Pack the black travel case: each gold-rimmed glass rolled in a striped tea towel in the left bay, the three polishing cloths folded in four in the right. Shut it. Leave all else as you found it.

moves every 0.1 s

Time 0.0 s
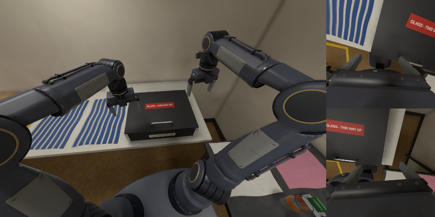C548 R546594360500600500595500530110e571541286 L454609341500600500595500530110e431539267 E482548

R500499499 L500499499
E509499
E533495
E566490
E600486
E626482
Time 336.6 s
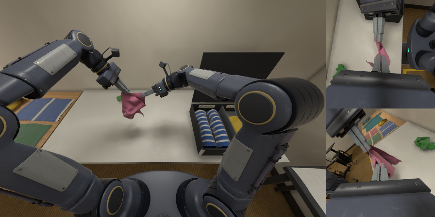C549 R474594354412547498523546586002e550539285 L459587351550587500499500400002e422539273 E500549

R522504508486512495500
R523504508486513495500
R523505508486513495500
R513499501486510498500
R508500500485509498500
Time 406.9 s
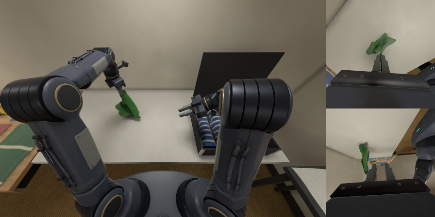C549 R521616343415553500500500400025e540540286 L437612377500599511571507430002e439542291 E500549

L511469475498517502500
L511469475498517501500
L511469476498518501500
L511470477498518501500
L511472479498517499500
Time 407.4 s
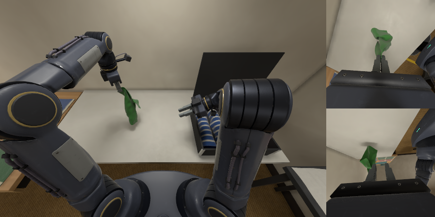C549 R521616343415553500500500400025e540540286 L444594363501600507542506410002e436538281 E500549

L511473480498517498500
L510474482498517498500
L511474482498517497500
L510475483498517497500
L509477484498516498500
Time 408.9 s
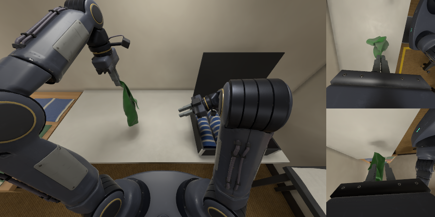C549 R521616343415553500500500400025e540540286 L451575350509600500500500400002e433537276 E500549

hold
hold
hold
hold
hold
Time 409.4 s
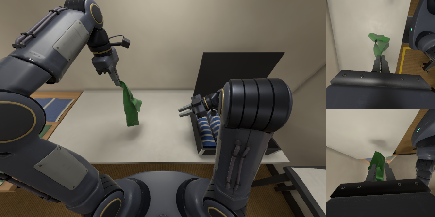C549 R521616343415553500500500400025e540540286 L451575350509600500500500400002e433537276 E500549

hold
hold
hold
hold
hold
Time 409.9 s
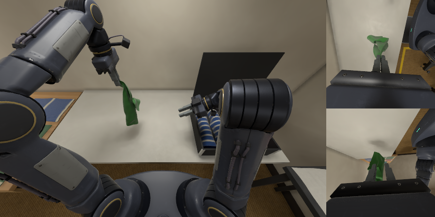C549 R521616343415553500500500400025e540540286 L451575350509600500500500400002e433537276 E500549

hold
hold
hold
hold
hold
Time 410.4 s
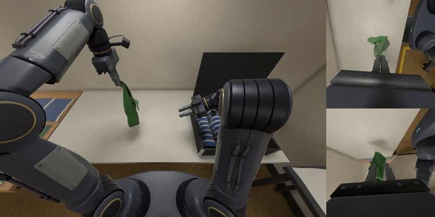C549 R521616343415553500500500400025e540540286 L451575350509600500500500400002e433537276 E500549

hold
hold
hold
hold
hold
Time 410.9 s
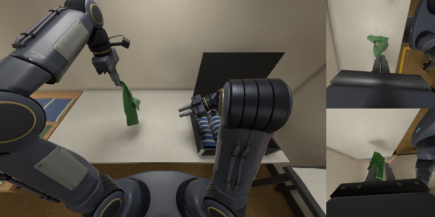C549 R521616343415553500500500400025e540540286 L451575350509600500500500400002e433537276 E500549

hold
hold
hold
hold
hold
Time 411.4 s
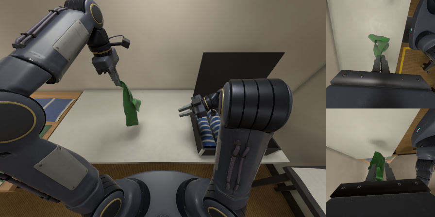C549 R521616343415553500500500400025e540540286 L451575350509600500500500400002e433537276 E500549

hold
hold
hold
hold
hold
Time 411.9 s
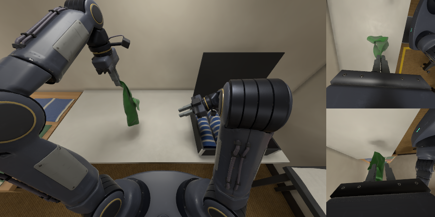C549 R521616343415553500500500400025e540540286 L451575350509600500500500400002e433537276 E500549

hold
hold
hold
hold
hold
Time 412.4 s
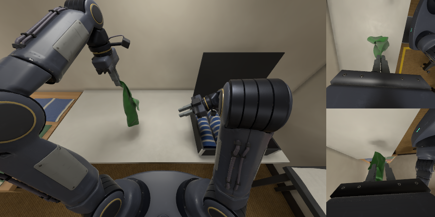C549 R521616343415553500500500400025e540540286 L451575350509600500500500400002e433537276 E500549

hold
hold
hold
hold
hold
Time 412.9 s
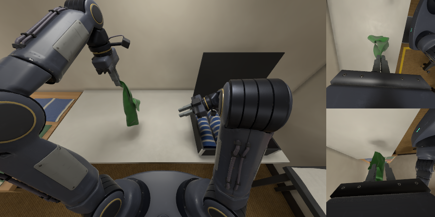C549 R521616343415553500500500400025e540540286 L451575350509600500500500400002e433537276 E500549

hold
hold
hold
hold
R498499499500501500500 L500499498500498500500
R495499500 L501499497500496500500
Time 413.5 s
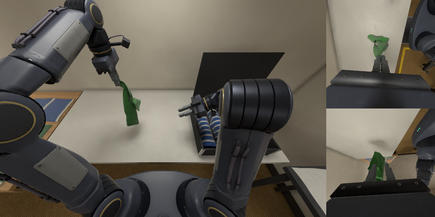C549 R521616343415553501499500400025e540540286 L451575350509600500502500400002e433537276 E500549

R491499500500503501500 L501499497500493500500
R487499501500504502500 L501499496500490500500
R483498501501505503500 L501499496500488500500
R480497502501506503500 L502499495500487500500
R478497502501507503500 L502500495500487500500
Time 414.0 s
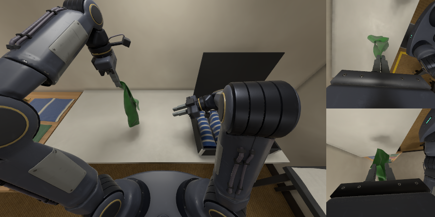C549 R512615344413549508491501400025e538539283 L452575349509600502522500402002e433536273 E500549

R477497502501508503500e492498489 L501500496500486500500
R476497502501508504500e491498489 L501499496500486500500
R476497502501508504500e491498490 L501499495500486500500
R477497502501507503500 L502499495500486500500
R476497502501507503500 L502499495500486500500
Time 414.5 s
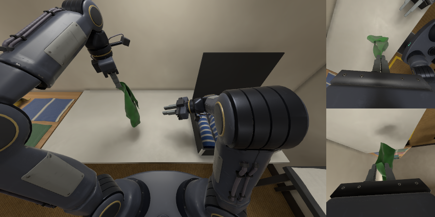C549 R501614346413544520478501402025e534537277 L452575347508600503544500410002e432536271 E500549

R476497502501508504500 L502499496500487500500
R477497503501508504500 L501499496500487500500
R477498503501508503500 L501500496500486500500
R477498502502507503500e487501491 L501500495500486500500
R478497502502507503500e486502491 L502499495500487500500
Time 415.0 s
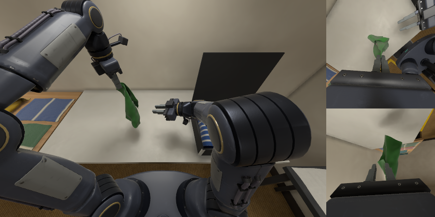C549 R487613348414538534464501407025e530537272 L453575345507600505567500425002e431536268 E500549

R477497502501507504500e487502491 L502499495500487500500
R478497502501508504500e488502491 L502499496500486500500
R480497502501507503497e488502491 L502499496500486500500
R483497501501506502500 L501499495500487500500
R486498501501505502500 L501499496500489500500
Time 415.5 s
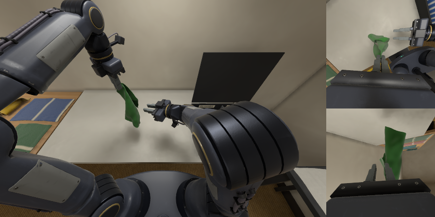C549 R476612350417533545452500412025e524538267 L454575343505600507583499444002e430536266 E500549

R490498500501503502500 L501499497501492500500
R494499500500502501500 L502500498500494501500
R498499500500501501500 L502500498500497500500
L501499498500499500500
hold
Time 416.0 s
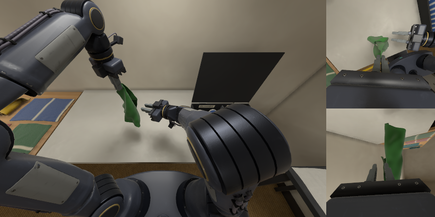C549 R473612350418531548450500413022e522539266 L454575343504600507586500450002e430536266 E500549

hold
hold
hold
hold
hold
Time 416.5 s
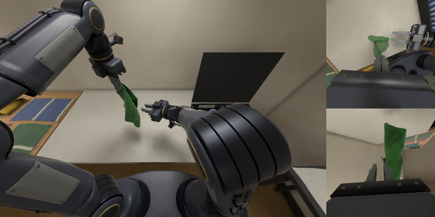C549 R473612350418531548450500413022e522539266 L454575343504600507586500450002e430536266 E500549

hold
hold
hold
hold
hold
hold
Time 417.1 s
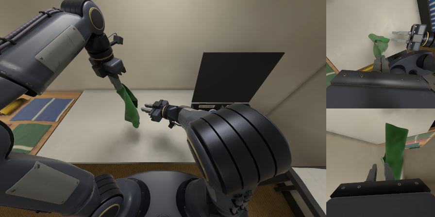C549 R473612350418531548450500413022e522539266 L454575343504600507586500450002e430536266 E500549

R498501499501499502500
R495502501503499505500
R492504503505498508500
R491504503506497510500
R490505503506497511500
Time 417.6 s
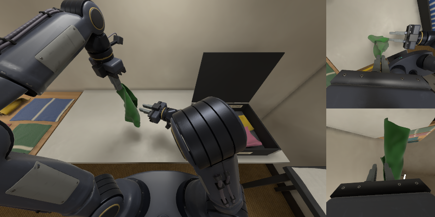C549 R470614351413517546453500412022e516542274 L454575343504600507586500450002e430536266 E500549

R490504504505498511500
R489503505504499507500e484514517
R488502505502499503500e486510508
R486501504
R487500506500500501500
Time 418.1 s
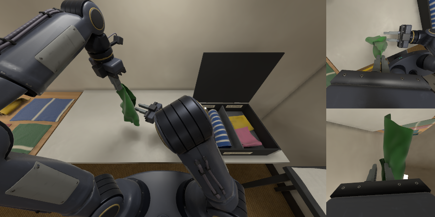C549 R464616354411508545455500411022e509548281 L454575343504600507586500450002e430536265 E500549

R489500505
R492500503
hold
hold
R501499499
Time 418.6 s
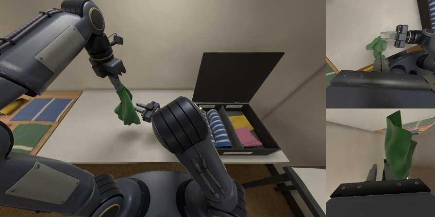C549 R460616356411507545455500411022e508550282 L454575343504600507586500450002e430536265 E500549

hold
hold
hold
hold
hold
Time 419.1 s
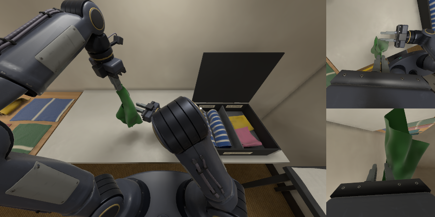C549 R460616356411507545455500411022e508550282 L454575343504600507586500450002e430536265 E500549

hold
hold
hold
hold
hold
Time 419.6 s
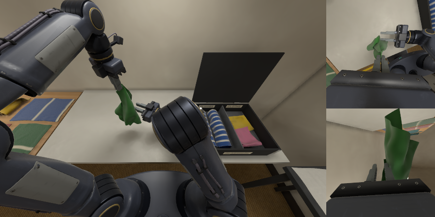C549 R460616356411507545455500411022e508550282 L454575343504600507586500450002e430536265 E500549

hold
hold
hold
hold
hold
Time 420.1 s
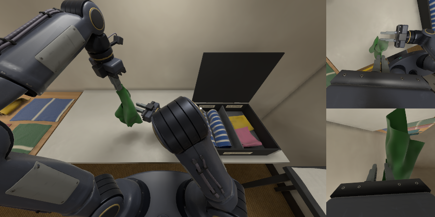C549 R460616356411507545455500411022e508550282 L454575343504600507586500450002e430536265 E500549

hold
hold
hold
hold
hold
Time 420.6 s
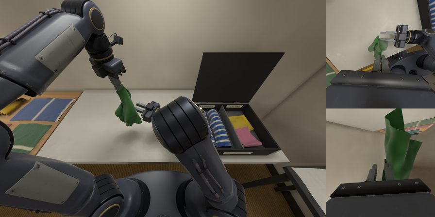C549 R460616356411507545455500411022e508550282 L454575343504600507586500450002e430536265 E500549

hold
hold
hold
hold
hold
